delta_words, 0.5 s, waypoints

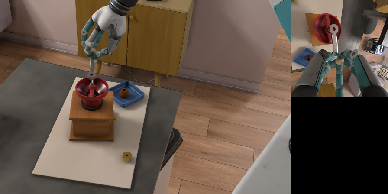R -112 630 940, -46 88 -13, -57 -18 80, 18, tips 0 -16 146, 16 -6 145, 10 14 146, -10 14 146, -16 -5 145. Camera 868, 5 65 76, 100 -7 0

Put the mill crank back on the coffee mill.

R down 12 away 1 tipnear 1 cw 1 close 15t500509495i489504494m492489493r507490493l511504494
